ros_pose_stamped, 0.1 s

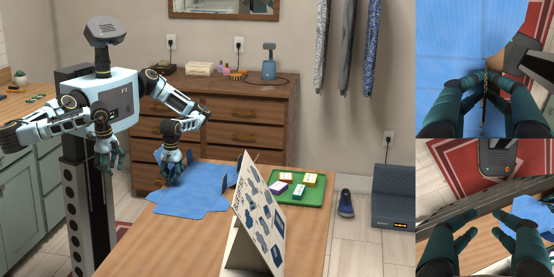R 339 -272 1050, 0 14 -99, 0 99 14, 25, tips 19 -21 131, 19 21 131, -19 21 131, -19 -21 131. L 351 51 889, 0 0 -100, -94 -34 0, 0, tips 18 7 129, 19 -5 130, -19 -7 130, -19 5 130. Base. Camera 1652 -1515 1842, -54 76 -36, 82 58 -1
right_pose: {position: {x: 0.3394, y: -0.2724, z: 1.0501}, orientation: {x: -0.001, y: -0.997, z: -0.072, w: 0.002}}
right_gripper: {position: 0.0252}
right_thumb: {thumb_x: 0.0185, thumb_y: -0.0207, thumb_z: 0.1312}
right_index: {index_x: 0.0186, index_y: 0.0207, index_z: 0.1308}
right_middle: {middle_x: -0.0186, middle_y: 0.0206, middle_z: 0.1308}
right_ring: {ring_x: -0.0186, ring_y: -0.0209, ring_z: 0.1311}
left_pose: {position: {x: 0.3510, y: 0.0507, z: 0.8892}, orientation: {x: -0.818, y: 0.575, z: 0.000, w: 0.002}}
left_gripper: {position: 0.0000}
left_thumb: {thumb_x: 0.0185, thumb_y: 0.0072, thumb_z: 0.1295}
left_index: {index_x: 0.0186, index_y: -0.0047, index_z: 0.1302}
left_middle: {middle_x: -0.0186, middle_y: -0.0065, middle_z: 0.1296}
left_ring: {ring_x: -0.0186, ring_y: 0.0054, ring_z: 0.1296}
base: {forward: 0.0000, left: 0.0000, turn_left: 0.000}

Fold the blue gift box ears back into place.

right_pose: {position: {x: 0.3377, y: -0.2724, z: 1.0498}, orientation: {x: -0.001, y: -0.997, z: -0.072, w: 0.002}}
right_thumb: {thumb_x: 0.0185, thumb_y: -0.0206, thumb_z: 0.1312}
right_index: {index_x: 0.0186, index_y: 0.0217, index_z: 0.1308}
right_middle: {middle_x: -0.0186, middle_y: 0.0207, middle_z: 0.1308}
right_ring: {ring_x: -0.0186, ring_y: -0.0207, ring_z: 0.1307}
left_pose: {position: {x: 0.3497, y: 0.0517, z: 0.8900}, orientation: {x: -0.818, y: 0.575, z: 0.000, w: 0.002}}
left_thumb: {thumb_x: 0.0185, thumb_y: -0.0218, thumb_z: 0.1094}
left_index: {index_x: 0.0186, index_y: 0.0352, index_z: 0.0921}
left_middle: {middle_x: -0.0186, middle_y: 0.0335, middle_z: 0.0931}
left_ring: {ring_x: -0.0186, ring_y: -0.0337, ring_z: 0.0945}
base: {forward: 0.0000, left: -0.0001, turn_left: 0.000}
